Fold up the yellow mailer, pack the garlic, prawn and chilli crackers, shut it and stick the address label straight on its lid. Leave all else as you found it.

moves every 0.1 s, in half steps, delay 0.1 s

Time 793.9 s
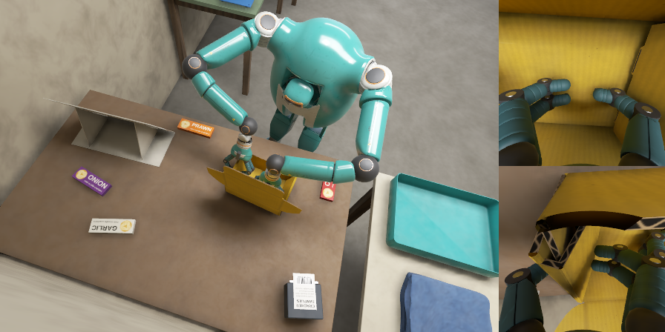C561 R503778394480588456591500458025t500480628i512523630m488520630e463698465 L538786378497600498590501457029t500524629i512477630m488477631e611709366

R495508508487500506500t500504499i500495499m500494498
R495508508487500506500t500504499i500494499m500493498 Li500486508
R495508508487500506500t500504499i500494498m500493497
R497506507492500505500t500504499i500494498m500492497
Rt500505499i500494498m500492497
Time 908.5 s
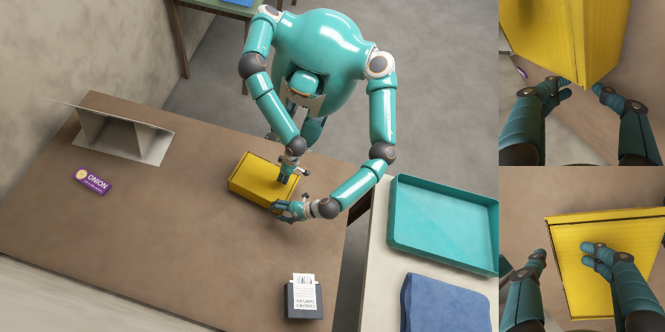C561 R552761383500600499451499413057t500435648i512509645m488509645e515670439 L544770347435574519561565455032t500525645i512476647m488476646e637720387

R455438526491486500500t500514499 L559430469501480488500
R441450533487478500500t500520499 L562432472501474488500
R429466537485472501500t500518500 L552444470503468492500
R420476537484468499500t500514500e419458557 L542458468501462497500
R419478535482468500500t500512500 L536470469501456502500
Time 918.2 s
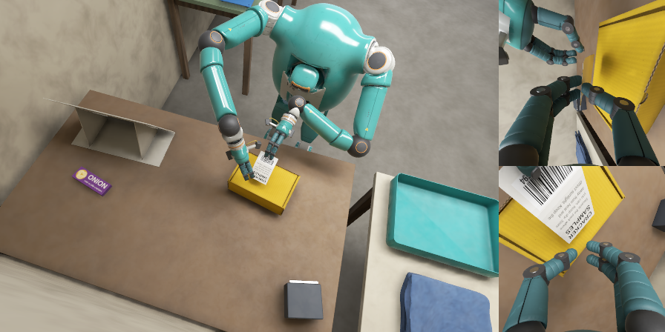C561 R514745379529592472526465410013t500484645i512515647m488514646e481672465 L537743397455534418516594530000t500507644i512493646m488493645e627741410

hold
hold
hold
L500500500
hold
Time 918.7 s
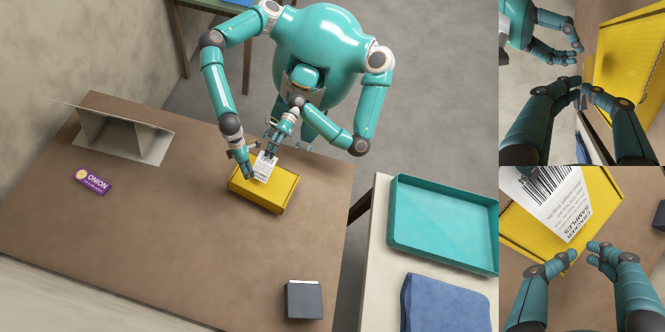C561 R514745380529591472526464410013t500484645i512515647m488514646e481672466 L537742398455534418516594530000t500507644i512493646m488493645e626741410

L498504496
L496508493t500496499i500505497
L493514490500498500500
L491518487
L488520484
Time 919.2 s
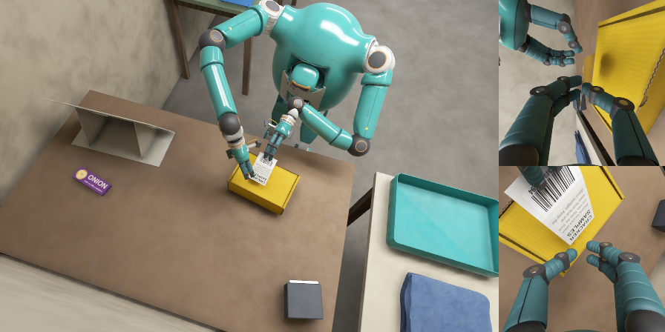C561 R514745380529591472526464410013t500484645i512515647m488514646e481672466 L536744396455534417516594530000t500507644i512494645m488493646e627741410

L489522483500498500500
R512504492 L492524488502498499500
R526510481 L496524497505500497500
R534514474 L502524504511500495500
R534514474502498499500 L505522506518500491500e497500499
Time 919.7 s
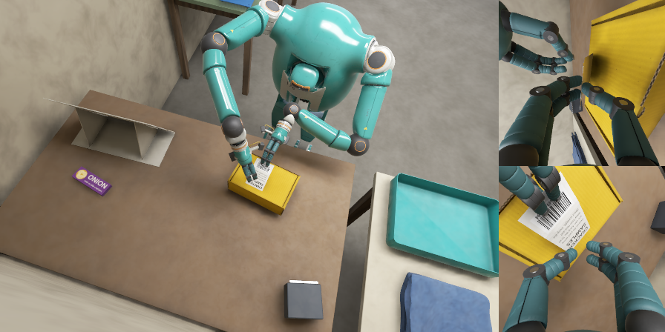C561 R518746377529592472526464410013t500484645i512515647m488514646e483673464 L534751393457537418517593533000t500507644i512494645m488493646e626743412

R529518481 L504520509522500489500e495496498
R523524489 L504520507523500489500
R516530497 L503522505523500489500
R511538504 L503522505523500489500
R505540506 L502518504521500488500
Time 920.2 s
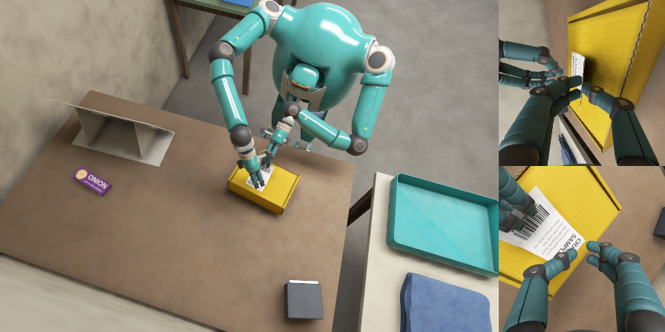C561 R524753374530592473526465410013t500484645i512515647m488514646e489678458 L535757396461557428526582551000t500507644i512494645m488493646e625743412

R502538504 L501516502517500489500
R501532502e503512496 L500510500511500495500
R501526502e503508496
R502524504
R500526500t500496502 Lt500495498i500504499m500505498
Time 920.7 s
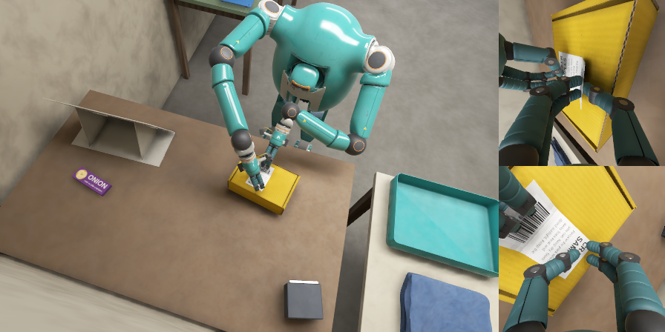C561 R524760375530592473526465410008t500489643i512515647m488514646e489682458 L535760396465567434531574559000t500507645i512494645m488493645e624743412

Rt500493503
Rt500491505
Rt500488506
Rt500486507
R502520499t500485507
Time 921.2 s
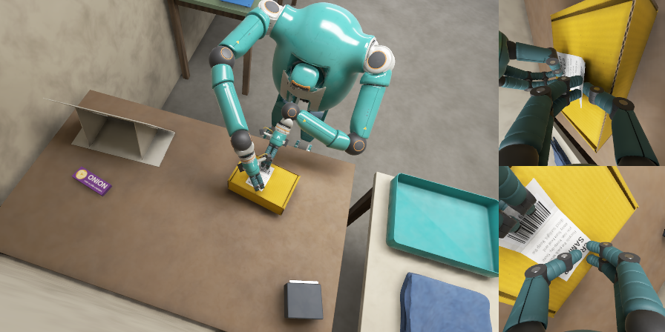C561 R524761375530592473526465410006t500491642i512515647m488514646e489682458 L535761396465567434531574559000t500508645i512494645m488493645e624743413

Rt500484507 Lt500498499i500502499m500502499
Rt500483507 Lt500501500i500499500m500499500
Rt500482507 Lt500502500i500498500m500498500
Rt500481507 Lt500503500i500496500m500496500
Rt500480507 Lt500504500i500495500m500495500
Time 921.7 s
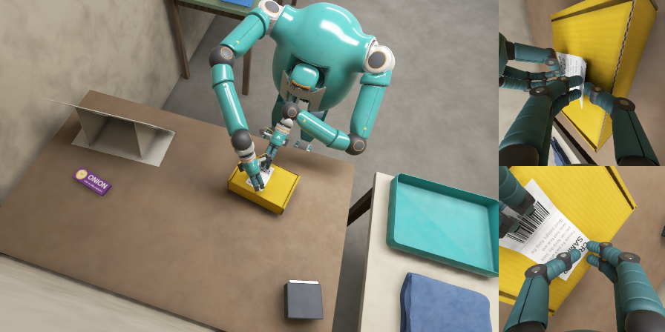C561 R524760374530591472526464410007t500490643i512515647m488514646e489682458 L535760396465567434531574559000t500509645i512493645m488492645e624743412

Rt500479507 Lt500508500i500493501m500494501
Rt500478507 Lt500508500i500494501m500495501
Rt500477507 Lt500507500m500496501
Rt500476507 Lt500505500
Li500498500
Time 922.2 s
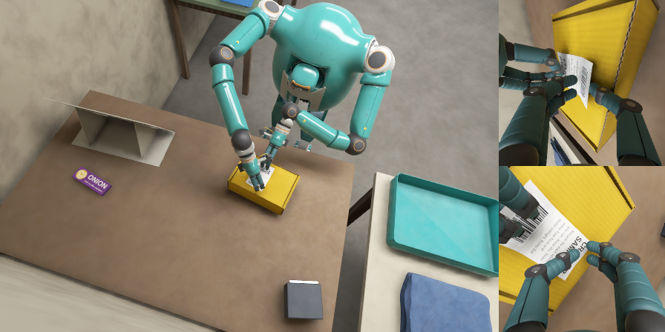C561 R524760374530591472526464410009t500488644i512515647m488514646e489682458 L535760396465567434531575559016t500518645i512485646m488485646e624743412

Rt500476506 L503500505t500504500m500499500
L505498511
L509496518m500499500
L513494527
Rt500478505 L517496534t500502500
L519496540e503504505
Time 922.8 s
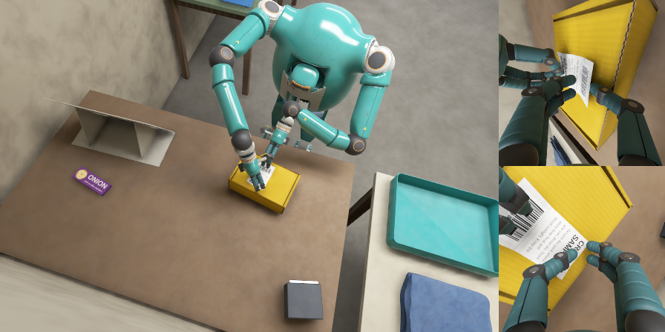C561 R525759374530591473526465410013t500484645i512515647m488514646e489681458 L537760398465566434530575559020t500520646i512483646m488484647e624744413

Rt500482504 L517496539t500499500
Rt500482504 L511498522t500498500
Rt500483504 L504502509t500497500
Rt500483505
Rt500484505
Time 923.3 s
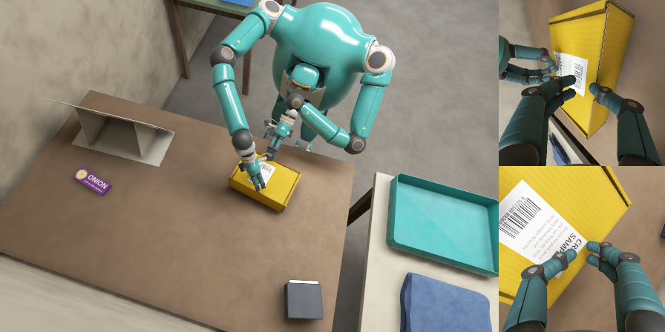C561 R525759374530591473526465410014t500484645i512515647m488514646e490682458 L540759406465567434531575559018t500519645i512483646m488483647e625745415

L499500498
Rt500484505
Rt500485505
hold
Rt500485505
Rt500486505 L497502495
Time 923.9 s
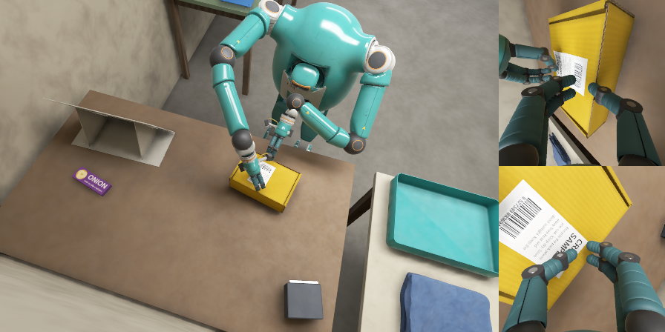C561 R525759374530591473526465410013t500484644i512515647m488514646e489682458 L540759406465567434531575559017t500518645i512483646m488483647e624745415

L496504493
hold
hold
R496510500t500486505 L513476489t500502500i500498500m500498500
R496494500 L526450481t500508500i500492500m500492500
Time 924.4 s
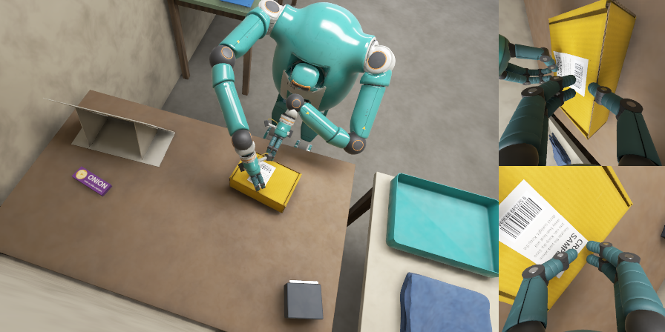C561 R525759375530591473526465410012t500485645i512515647m488514646e489682458 L541758406465567434531574559017t500518645i512483646m488483647e625745414

R496494500t500487505 L542440468502502499500
R496504502500502500500t500491503 L558448460501504497500e556470468
R498522501t500495501 L567466445502510495500e583468469
R498534501t500497501 L567482432505516491500e600468473
R498524501t500499500 L565494424505520488500e609464482
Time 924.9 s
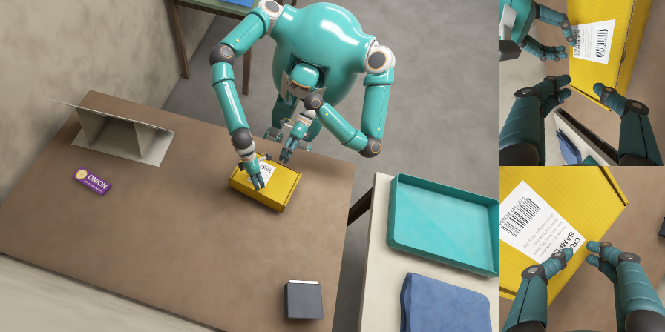C561 R525758374530591472525465410019t500479648i512515647m488514646e489681458 L555745395463569437536573558033t500526645i512476646m488476647e636739407

R500510504t500498501 L561498416505522488500e608458489
R517504530t500498501 L560500417505522491500e600456495
R532506556 L556498428505520491500
R526516548t500498500 L542496448504516494500
R508524521t500498500 L524498468503510496500
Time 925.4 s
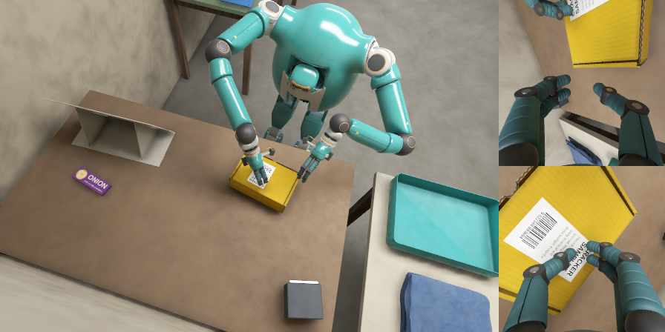C561 R529759381529592473526465410015t500482647i512515647m488514646e486677460 L571744374459575448554566553033t500526645i512476646m488476647e663728404

R500514504 L510504484501504497500
R502498504t500496502e501492502
R509494518e496480506
R518498531t500496502e494478510
R512514525t500501500e497494504 L501502502
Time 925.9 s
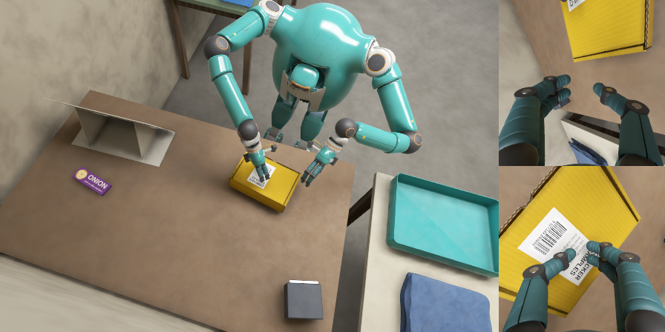C561 R530759385529592473526465410015t500482647i512515647m488514646e485674462 L573744371458576450556565551033t500526645i512476646m488476647e668725405

R504524507t500502499e501510497
R500514500e499508498
R501498502e498496501
R507492514e496484506
R516496528e495480509
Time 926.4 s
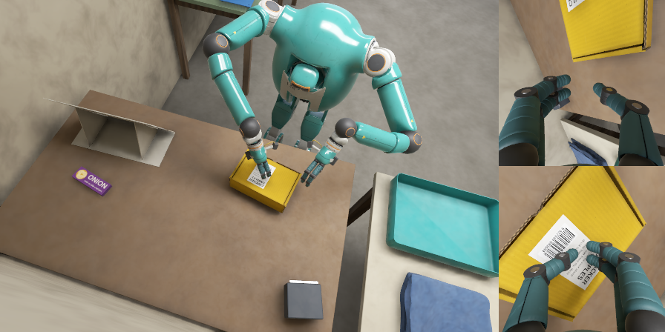C561 R532759388529592473525465410012t500485645i512515647m488514646e484672462 L573744371458576450556565552033t500526645i512476646m488476647e668725405

R513512522e499496503
R504524509e501510497
R500508500e500504500
R501494502e499496503
R507490514e498484505
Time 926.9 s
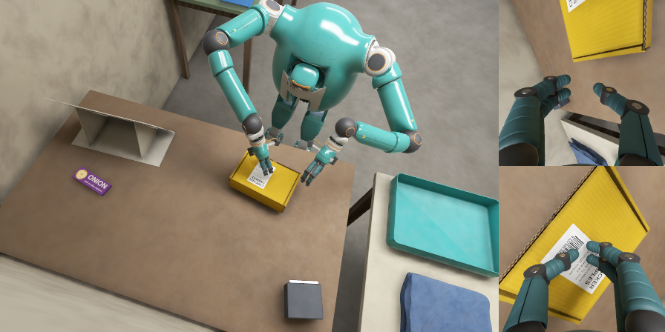C561 R534760392529592473525465410012t500485645i512515647m488514646e484670463 L573744372458576450556565552033t500526645i512476646m488476647e668725405

R514496529e499478507
R511514523e500494500
R505522506e502510495
R500522500e502514495
R499516498e503508496
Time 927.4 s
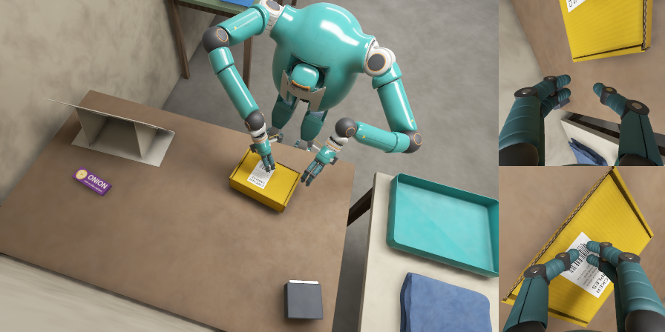C561 R536761396529592472525465410009t500488644i512515647m488514646e484668464 L573744372458576450556565551033t500526645i512476646m488476647e668725405

Rt500495502e503508496
Rt500494503 L499504498
Rt500493504
Rt500492504
Rt500491504
Rt500490504
Rt500489504
Rt500489505 L502500499
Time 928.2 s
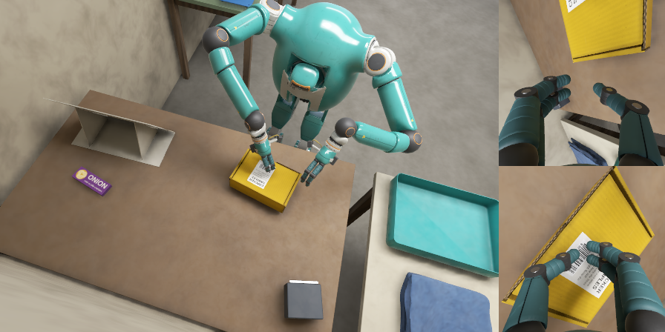C561 R536761396529592473525465410009t500488644i512515647m488514646e484668464 L573744372458576450556565551033t500526645i512476646m488476647e668725405

Rt500488505
Rt500488505
Rt500488505 L498500496
Rt500487505
R500510500t500477504i500508500m500509500
R498496501t500466502i500517500m500517500
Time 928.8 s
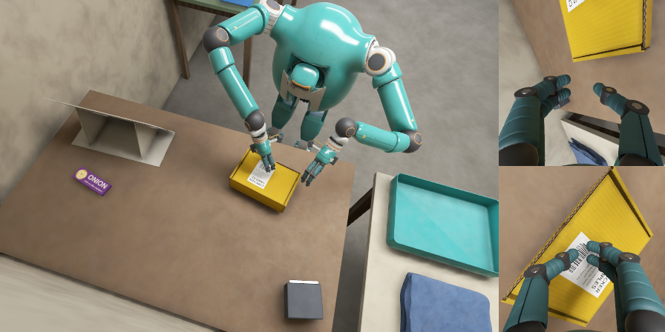C561 R536760395529592472525465410011t500487645i512515647m488514646e484668464 L573744372458576450556565551033t500526645i512476646m488476647e668725405

R495478503t500460500i500518500m500518500
R488464508499500503500t500464498m500513500
R473456513495500507500t500486498
R452456519492502511500t500510500e484444537
R434466528490502516500t500518500
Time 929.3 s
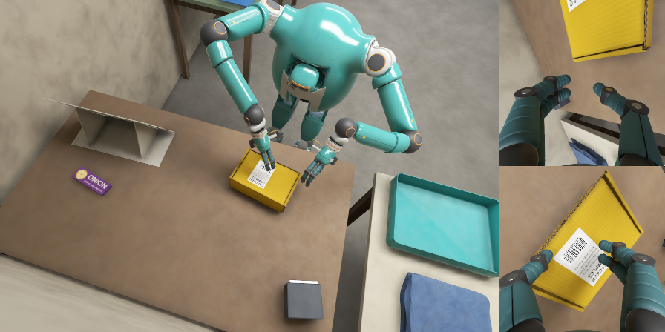C561 R533753397527592471526464410070t500446645i512533647m488533646e482662467 L573744372458576450556565551033t500526645i512476646m488476647e668725405

R425472532489502519500t500515500
R421474534487502520500
R419476535488504521500
R425478534489504519500e472474556
R431480532489504519500e467488556
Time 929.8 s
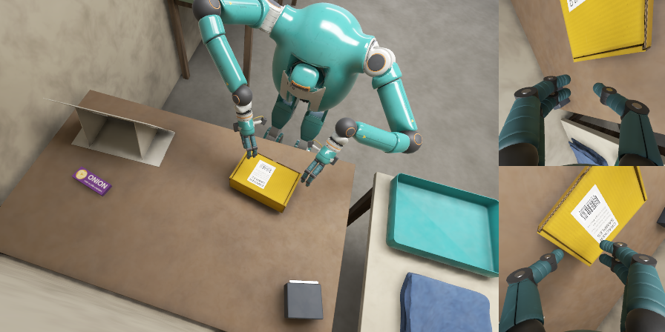C561 R512744405510591460530459414053t500464645i512534647m488534646e477648481 L573744372458576450556565551033t500526645i512476646m488476647e668725405

R443484525492502515500e469502546
R461488515494502510500e476506534
R479498508498502505500e484512517
R494496501499500503500e495502507
hold
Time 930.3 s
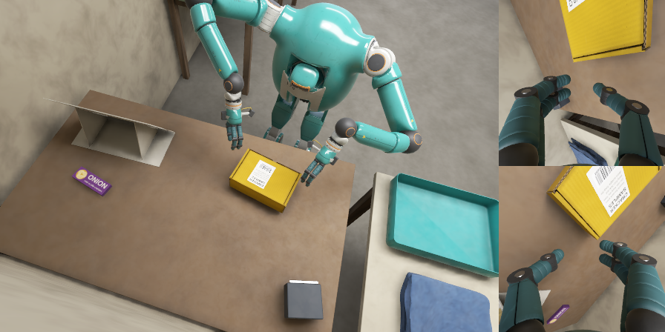C561 R499740411499588453533456416053t500464645i512534647m488534646e469648492 L573744372458576450556565551033t500526645i512476646m488476647e668725405

hold
L500498500
hold
hold
hold
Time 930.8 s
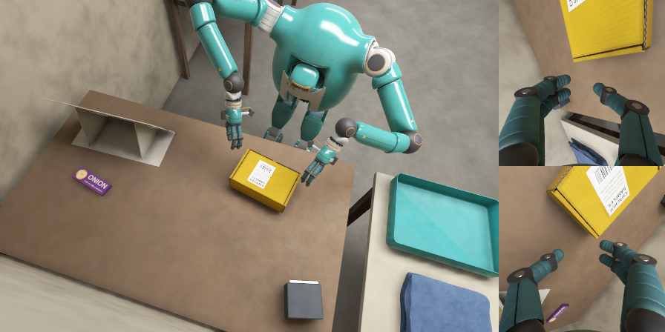C561 R499740411499588453534456417053t500464645i512534647m488534646e469648492 L573744372458576450556565551033t500526645i512476646m488476647e668725405

hold
hold
hold
hold
hold
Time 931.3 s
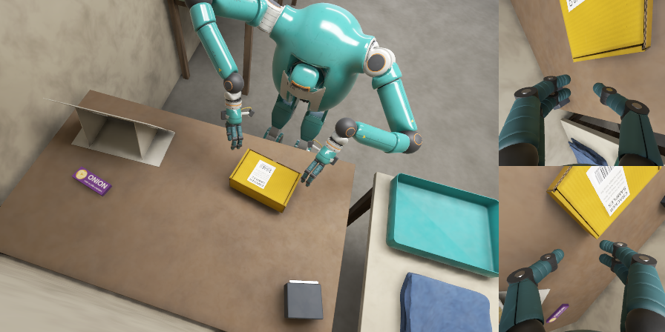C561 R499740411499588453534456417053t500464645i512534647m488534646e469648492 L573744372458576450556565551033t500526645i512476646m488476647e668725405

done
